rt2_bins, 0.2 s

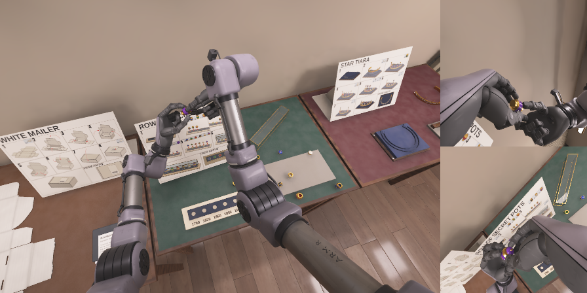R 656 -58 378, 8 88 -47, 36 -47 -81, 11, tips 15 33 125, 22 62 126, 5 56 125, -11 41 62, -27 38 56. L 658 -32 366, 1 -90 43, -92 -18 -34, 25, tips 15 -27 124, 22 -67 125, 5 -67 125, -11 -40 63, -27 -39 56. Base. Head -17 60. Camera 223 -20 877, 47 -15 -87, -30 -96 0

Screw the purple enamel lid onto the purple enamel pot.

0 128 128 128 128 128 128 255 128 125 129 129 129 129 128 129 129 128 129 128 128 128 127 128 128 128 128 128 128 181 128 130 129 128 127 128 128 127 129 128 128 130 128 128 129 128 128 128 128 128
